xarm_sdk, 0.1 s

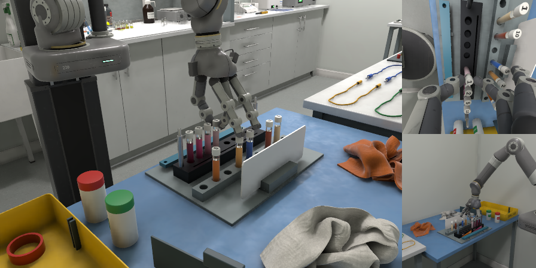R 553 209 118, 12 2 -99, 98 18 12, 16, tips 0 -21 176, 30 99 175, 0 19 178, -30 99 175. Camera 1157 -250 435, -75 51 -42, 57 82 -2
arm.set_servo_cartesian([552.6, 209.0, 118.2, 173.1, 0.3, 100.3])
arm.set_gripper_position(92)
arm.move_thumb(0.0, -20.7, 175.9)
arm.move_index(30.3, 99.5, 174.8)
arm.move_middle(0.0, 19.1, 177.9)
arm.move_ring(-30.3, 99.5, 174.8)

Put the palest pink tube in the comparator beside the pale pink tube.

arm.set_servo_cartesian([552.0, 208.5, 128.1, 173.1, 0.3, 100.3])
arm.set_gripper_position(130)
arm.move_thumb(0.0, -24.7, 175.9)
arm.move_index(30.3, 99.2, 174.9)
arm.move_middle(0.0, 23.1, 177.9)
arm.move_ring(-30.3, 99.2, 174.9)
